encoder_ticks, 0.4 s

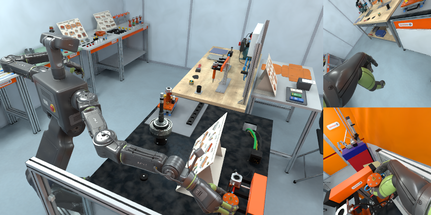R joints 92 114 -84 42 79 -31 72, 89 -985 1148, 70 -45 -56, -53 -85 2, 44, tips 15 15 124, 23 76 125, 6 72 126, -10 43 56, -22 42 51. L joints 81 113 -75 134 90 -57 14, 314 395 1068, 0 0 -100, -99 17 0, 34, tips 15 -13 124, 15 -80 125, 6 -43 74, -10 -40 66, -21 -39 60. Torso joints 465. Base. Camera -441 -1135 1834, 63 56 -54, 68 -73 3
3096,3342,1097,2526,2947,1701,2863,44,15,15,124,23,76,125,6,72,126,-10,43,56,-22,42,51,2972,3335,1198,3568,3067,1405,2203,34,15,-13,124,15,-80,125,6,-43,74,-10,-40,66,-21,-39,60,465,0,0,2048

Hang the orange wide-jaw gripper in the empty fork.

3098,3333,1091,2513,2950,1696,2861,65,15,2,124,23,90,125,6,87,125,-10,42,58,-22,41,52,2972,3333,1200,3572,3064,1402,2208,34,16,-13,124,16,-80,125,6,-44,75,-10,-40,66,-21,-39,59,465,0,0,2048
